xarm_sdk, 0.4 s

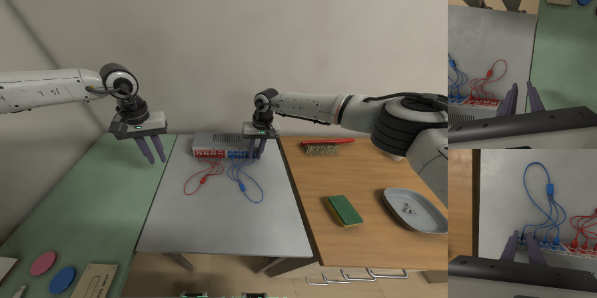R 583 -127 44, 0 0 -100, 1 100 0, 25. L 480 232 139, 0 0 -100, -23 97 0, 25. Base. Head 1 46. Camera 151 1 528, 70 1 -72, 1 -100 0
right.set_servo_cartesian([582.7, -126.6, 43.8, -179.8, 0.2, 179.3])
right.set_gripper_position(164)
left.set_servo_cartesian([479.5, 231.9, 139.4, -179.9, -0.1, -166.7])
left.set_gripper_position(168)
base.move(0.0, 0.0, 0.0)
head.move(0.7, 45.8)

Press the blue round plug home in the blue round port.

right.set_servo_cartesian([547.2, -141.6, 70.7, -179.8, -0.2, 177.5])
left.set_servo_cartesian([479.7, 231.7, 139.2, -179.9, -0.1, -166.7])
